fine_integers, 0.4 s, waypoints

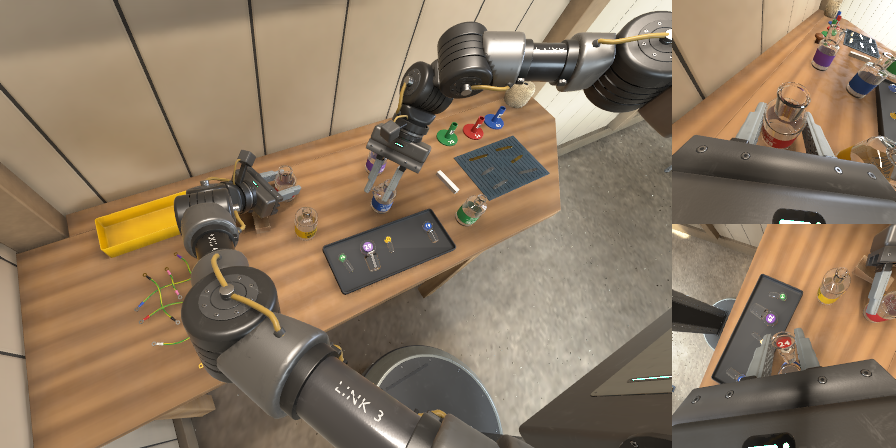R 555 101 991, -29 44 -85, 83 56 1, 29. L 710 236 896, 27 -86 -44, -95 -30 0, 49. Camera 279 413 1525, 39 -32 -86, -46 -88 12
55518,10067,99114,-12306,-23314,-3576,2945,70994,23572,89558,18049,-13217,11269,4887

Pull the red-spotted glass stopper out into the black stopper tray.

49318,4609,96938,-7198,-27427,-1120,0,70992,23568,89568,18044,-13212,11266,3934
